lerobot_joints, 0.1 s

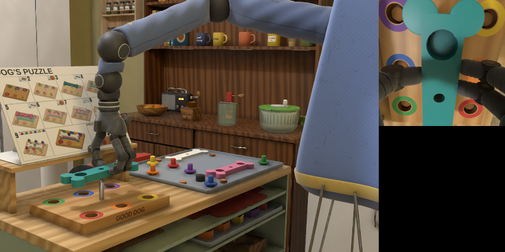R joints 105 2 -112 91 -68 14 3, 728 171 993, 0 0 -100, -100 6 0, 40, tips 0 -34 159, 15 29 160, -15 29 160. Torso joints 767. Base. Camera -244 1116 1338, 58 -80 -15, -81 -59 1
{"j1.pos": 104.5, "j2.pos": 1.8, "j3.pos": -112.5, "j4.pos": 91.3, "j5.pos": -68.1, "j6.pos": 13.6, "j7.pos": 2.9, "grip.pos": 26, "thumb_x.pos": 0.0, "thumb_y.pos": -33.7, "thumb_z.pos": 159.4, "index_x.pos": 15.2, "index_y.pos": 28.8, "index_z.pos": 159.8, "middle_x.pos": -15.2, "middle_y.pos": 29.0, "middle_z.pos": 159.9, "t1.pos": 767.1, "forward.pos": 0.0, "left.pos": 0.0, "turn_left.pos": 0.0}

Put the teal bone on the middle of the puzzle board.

{"j1.pos": 103.9, "j2.pos": 2.6, "j3.pos": -112.3, "j4.pos": 91.4, "j5.pos": -67.2, "j6.pos": 13.4, "j7.pos": 2.5, "grip.pos": 17, "thumb_x.pos": 0.0, "thumb_y.pos": -21.5, "thumb_z.pos": 154.4, "index_x.pos": 15.2, "index_y.pos": 18.0, "index_z.pos": 156.7, "middle_x.pos": -15.2, "middle_y.pos": 17.2, "middle_z.pos": 155.2, "t1.pos": 767.1, "forward.pos": 0.0, "left.pos": 0.0, "turn_left.pos": 0.0}
